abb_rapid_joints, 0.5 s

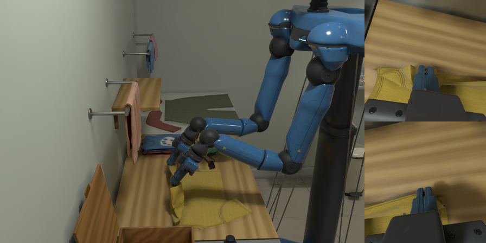R joints -16 9 94 -11 -70 20, 600 -106 71, 57 -3 -82, -4 -100 0, 3. L joints -8 7 107 -3 -77 6, 596 157 131, 60 -3 -80, -3 -100 1, 3. Torso joints 707. Base. Camera 663 1422 901, -7 -92 -38, -100 8 -1
T_ROB_R: MoveAbsJ [-16.3,8.8,94.4,-11.3,-70.2,19.5], vmax, fine, tool0;
T_ROB_R: g_MoveTo 2.9;
T_ROB_L: MoveAbsJ [-7.8,7.1,106.8,-3.3,-77.3,5.6], vmax, fine, tool0;
T_ROB_L: g_MoveTo 3.4;
Set_torso [706.9];
Set_base [0.0,0.0,0.0];

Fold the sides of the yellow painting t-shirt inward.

T_ROB_R: MoveAbsJ [-17.7,3.8,98.0,-13.3,-66.6,21.7], vmax, fine, tool0;
T_ROB_R: g_MoveTo 1.3;
T_ROB_L: MoveAbsJ [-12.3,-1.7,112.9,-11.8,-75.3,18.4], vmax, fine, tool0;
T_ROB_L: g_MoveTo 0.9;
Set_base [0.1,0.0,0.0];
